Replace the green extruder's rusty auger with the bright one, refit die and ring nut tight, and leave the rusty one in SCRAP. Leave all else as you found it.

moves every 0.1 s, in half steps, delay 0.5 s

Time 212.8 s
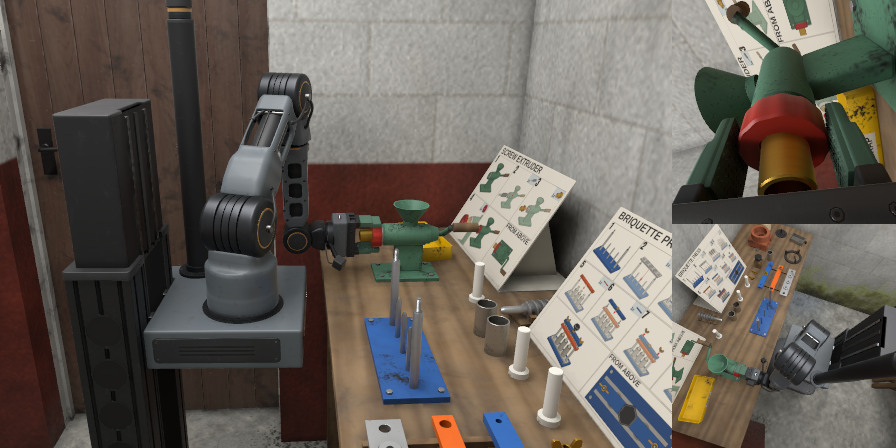C519 R524613573600501507499600506060e470529558

hold
R500500498510500501500
R500500498550500503500
R500500500594500507500
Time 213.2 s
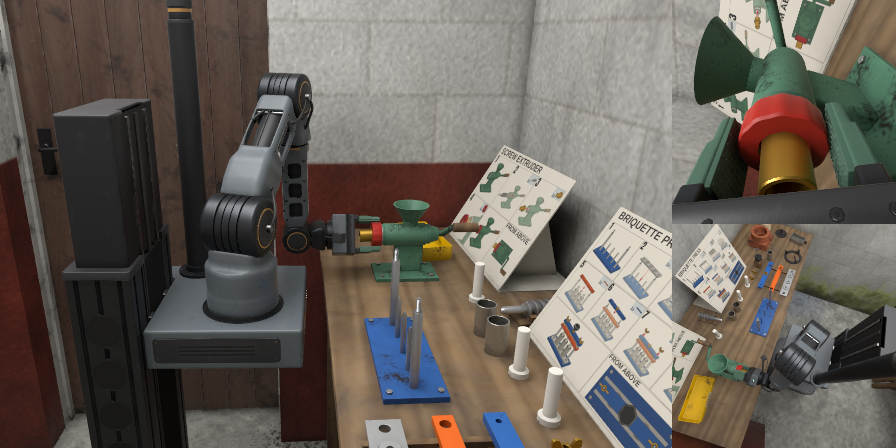C519 R524613573600501506502588453062e470529558

R500500502616500508500
R500500500622500508500
R500500500622500508500
R500500500622500506500
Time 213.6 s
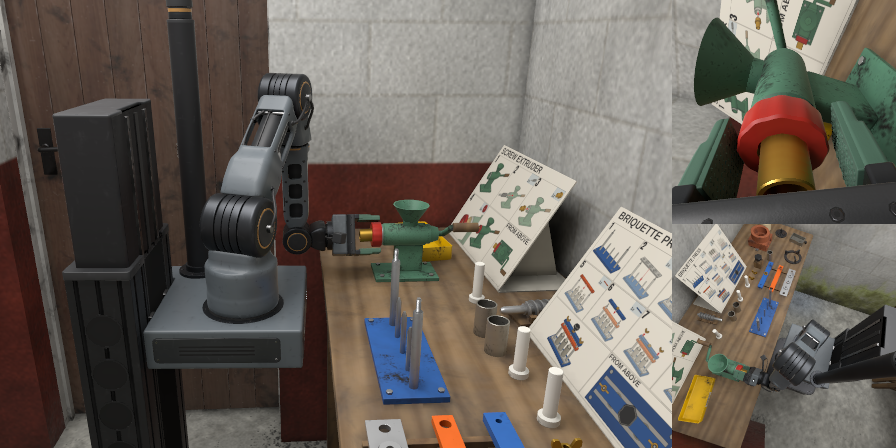C519 R524613573600500506502589455068e470529558

R500500500622500506500
R500500500620500508500
R500498498620498508500
R500500500622500506500
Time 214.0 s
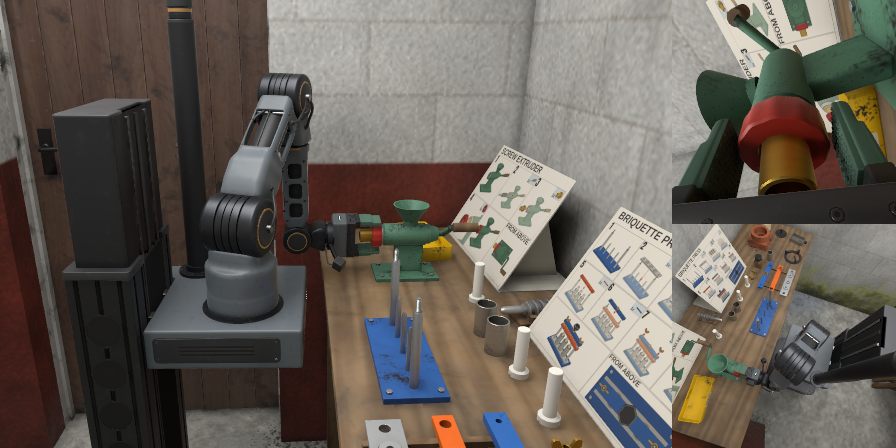C519 R524613573600501506498595530068e470529558

R500500500622500506500
R500500500622500508500
R500500498620500508500
R500500500620500508500
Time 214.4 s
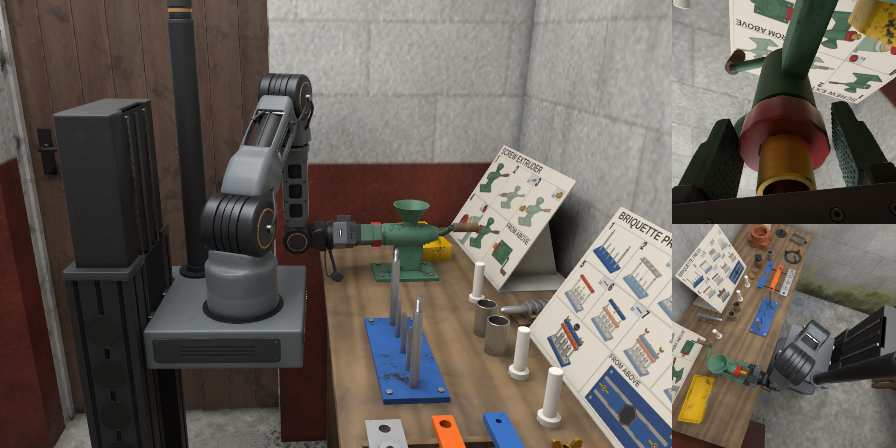C519 R524613573600500506494537593068e470529558

R500500500622500506500
R500500500622500506500
R500500500622498506500
R500500500614498507460
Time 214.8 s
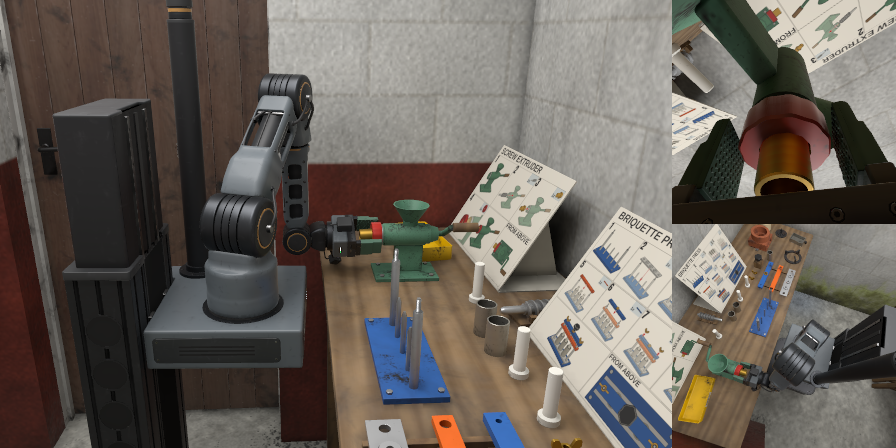C519 R524613573600500506495450587068e470529558

R500500498572500506460
R500498500526500501460
R500500500504500501460
R500500500500500500490
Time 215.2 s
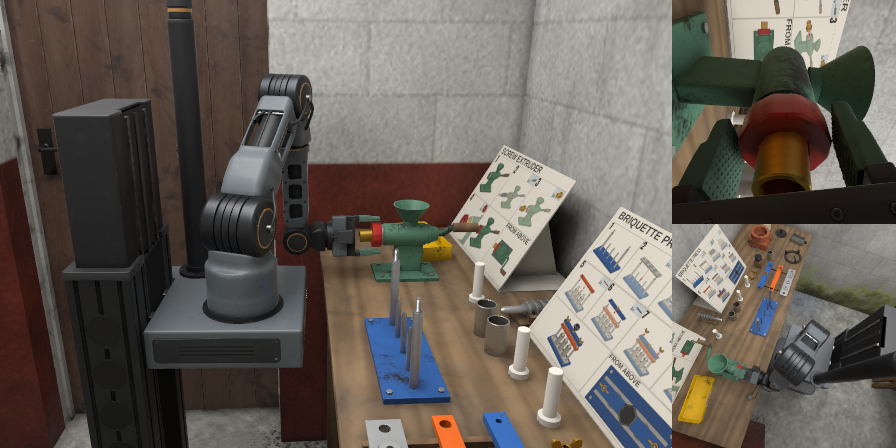C519 R524613573600499506499401516068e470529558

R500500500500500500490
R500500500490500499490
R500500500450500497500
R500500500406500493500
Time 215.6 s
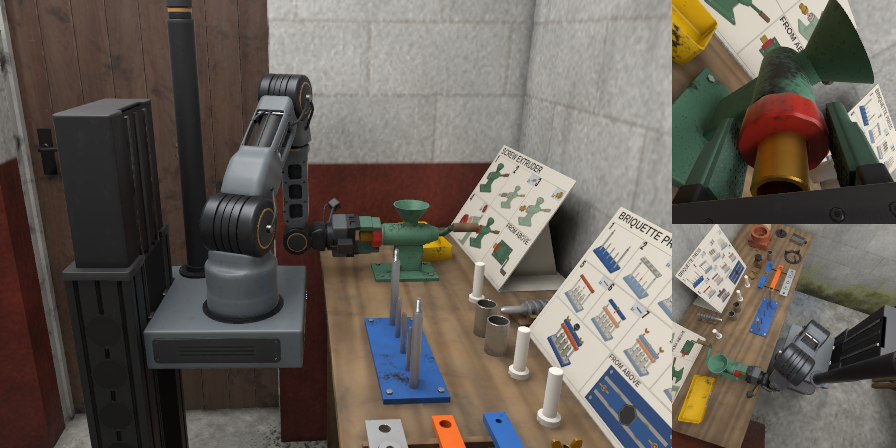C519 R524613573600500506502407462060e470529558

R500500500384500492500
R500500500378502492500
R500502500378502492500
R500502500378500492500
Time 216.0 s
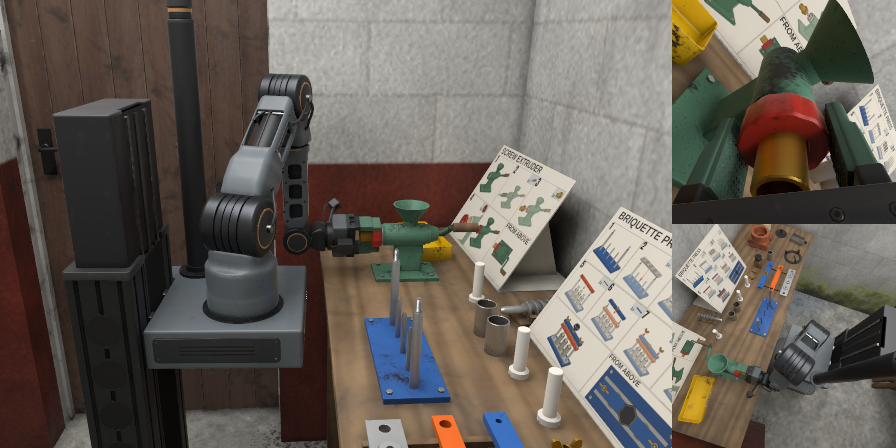C519 R524613573600500506502407464060e470529558

R500502500378500494500
R500502500378500494500
R500504500378502494500
R500504498378502494500
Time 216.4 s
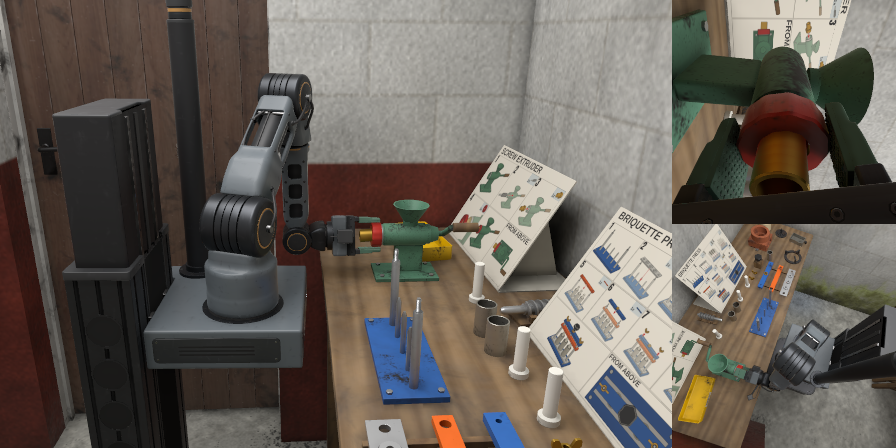C519 R524613573600499506497408540060e470529558

R500504498378502494500
R500504498378502494500
R501504496380502492500
R501502496380502492500
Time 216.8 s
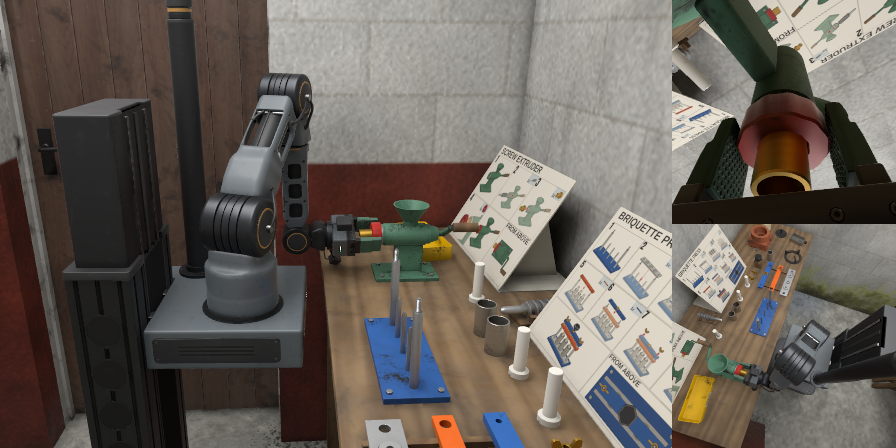C519 R524613573600499507493473596060e470529558

R501502496378502492500
R501502496378502492500
R501502494378502492500
R501500494386502491510
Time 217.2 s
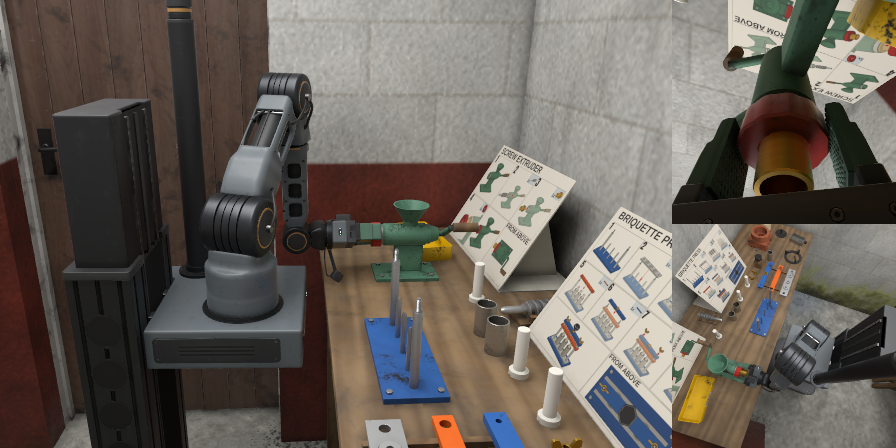C519 R524613574600500507494558581060e470529558

R501500494428502494508
R501500494472502496500
hold
hold
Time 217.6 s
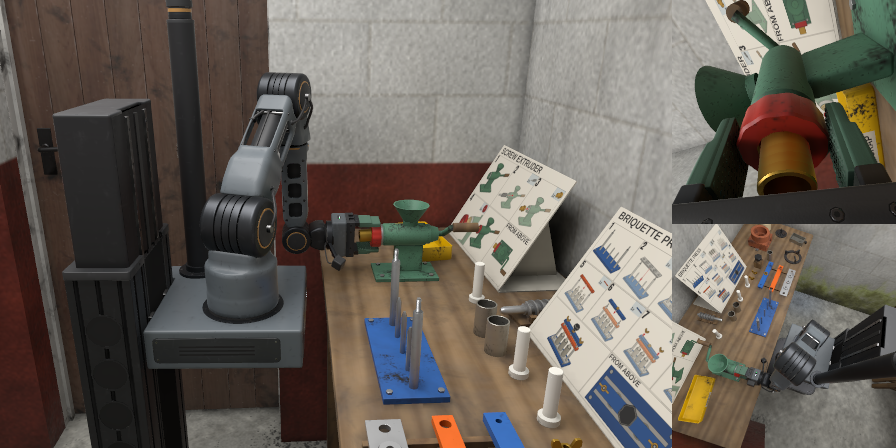C519 R523613574600501507499600495060e470529558

R500500500
hold
hold
R500500500550500505500
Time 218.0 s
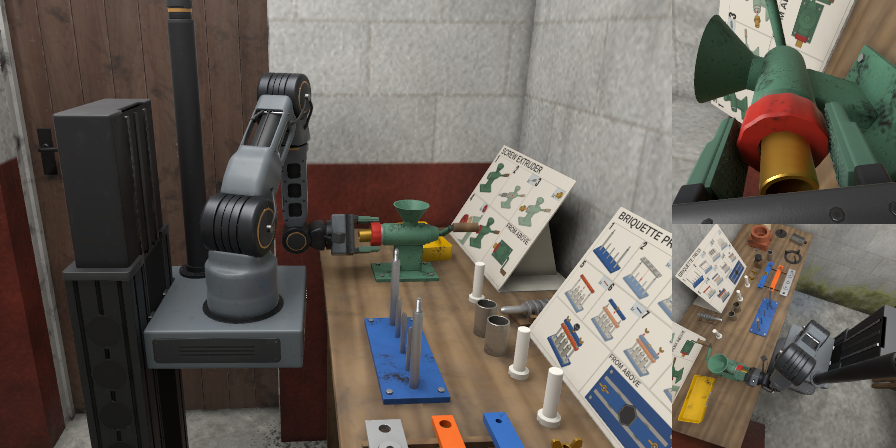C519 R523613573600501506502588453063e470529558

R500500500600500507500
R500500500620500508500
R500500500620500506500
R500500500622498506500
R500500500622498506500
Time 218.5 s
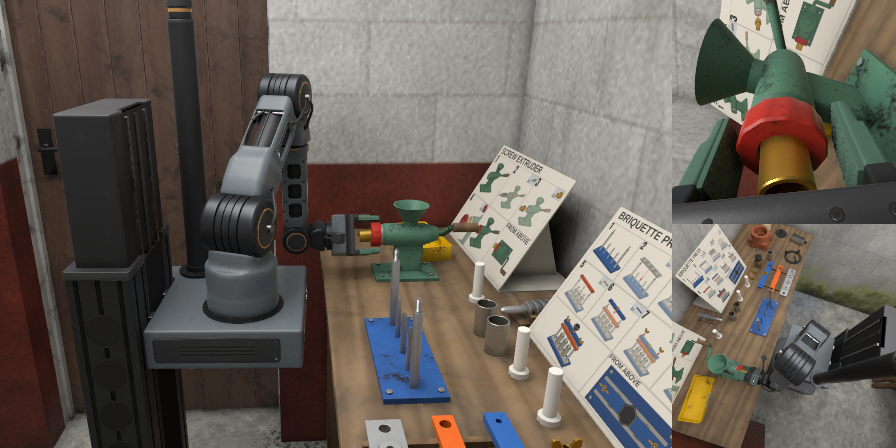C519 R524613573600500506502590456068e470529558

R500500500622500508500
R500500500622500508500
R500500500620500508500
R500500500620500506500
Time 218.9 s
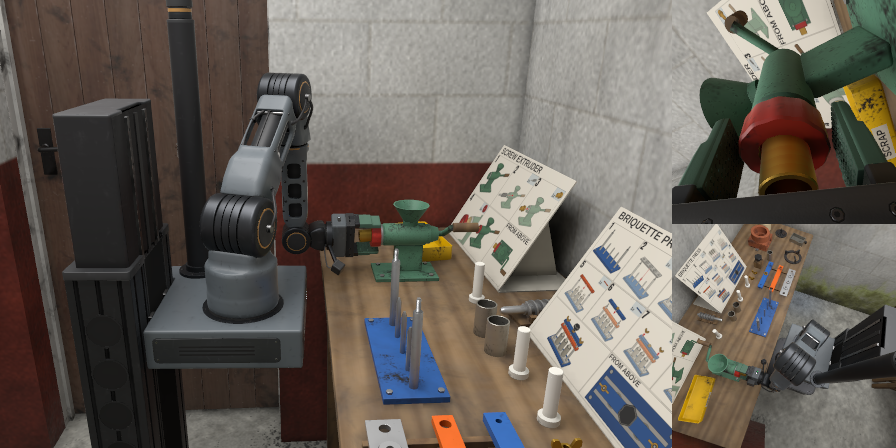C519 R523613573600500506497592540068e470529558

R500498500622500506500
R500500500622500508500
R500500498622498508500
R500500498620500506500
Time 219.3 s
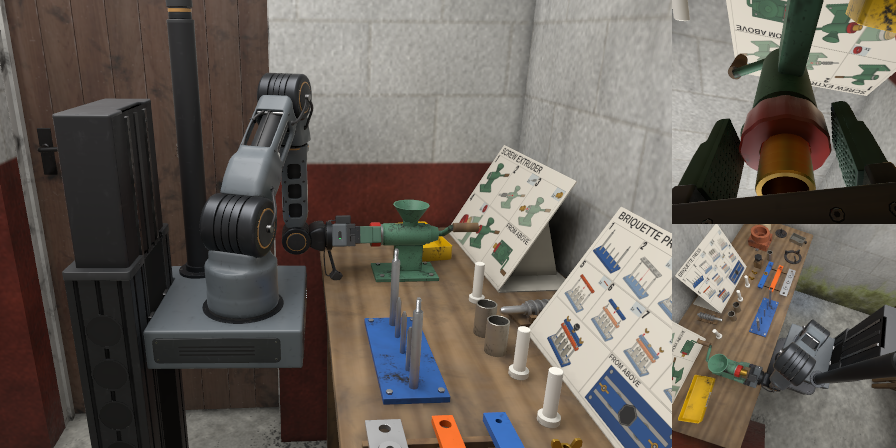C519 R523613573600500506494526596068e470529558

R500500500620500508500
R500500502622500508500
R500500500622500508500
R500500498612500507460
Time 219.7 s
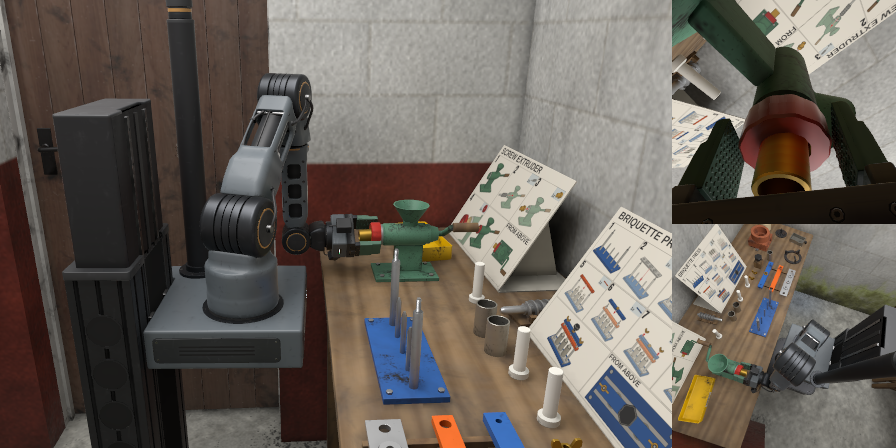C519 R523613573600500506495441581068e470529558

R500500498572500504460
R500500500528500502460
hold
R500498500500500500460
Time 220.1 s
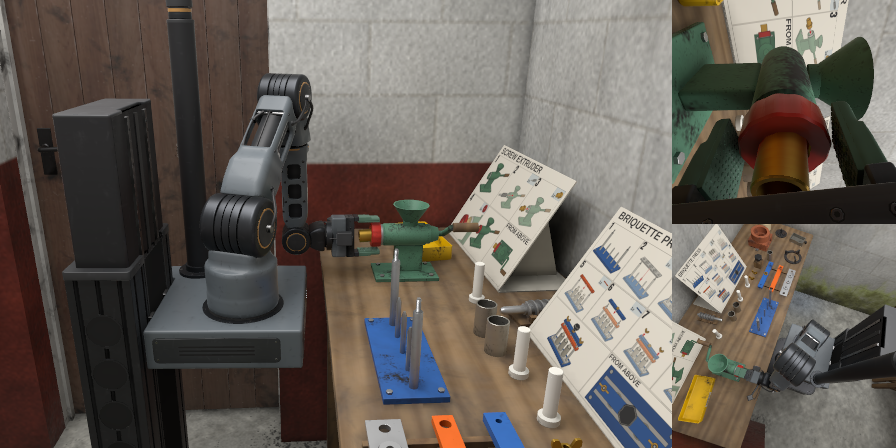C519 R523613573600500506499400505068e470529558

R500500500500500500490
R500500500492500499490
R500500500450500497490
R500500500404500493500
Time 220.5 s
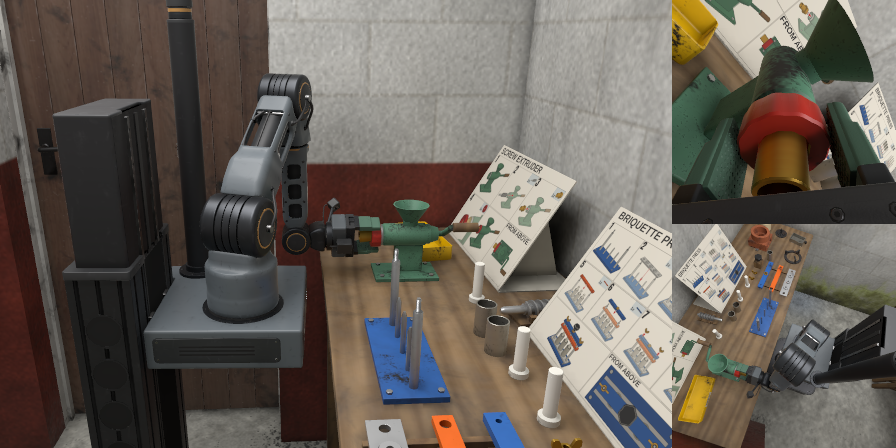C519 R523613573600500505502407462059e470529558

R500500500382500492500
R500500500380500492500
R500502500380500492500
R500502500378500492500
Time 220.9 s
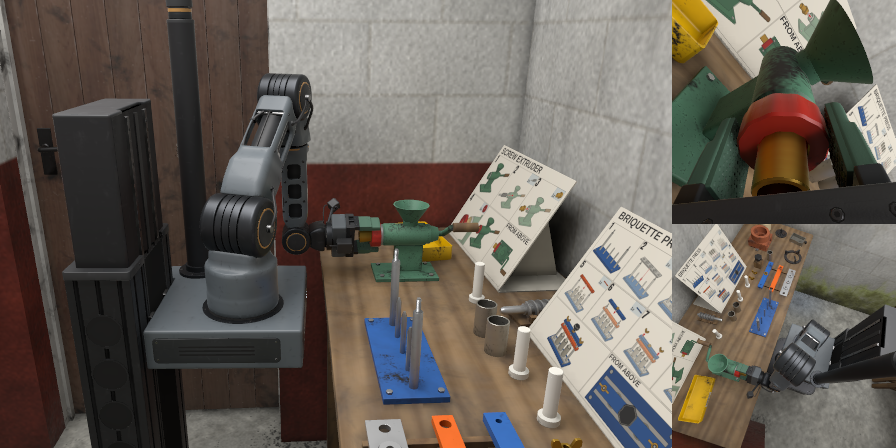C519 R523613573600500505502405468059e470529558

R500502500378500492500
R500502498378500492500
R500504498378502494500
R500504498378502494500
